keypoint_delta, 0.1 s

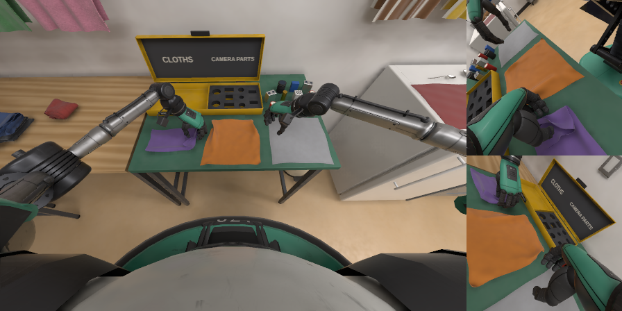R 156 467 396, 0 100 -1, -58 0 82, 46, tips 15 16 124, 21 77 125, 4 77 125, -13 77 122, -27 80 110. L -170 539 407, -24 97 0, -97 -24 -1, 28, tips 15 -25 125, 21 -68 125, 4 -68 125, -12 -68 121, -28 -69 109. Base. Head 0 57. Camera 566, 0 87 50, 100 0 0

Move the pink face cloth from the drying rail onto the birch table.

R500500500497499504502499496t500500500i500500501m500499501r500500500l500500500 L493498500530511501523499501t500500500i500501500m500501500r500500500l500500500 B500500500 E501500
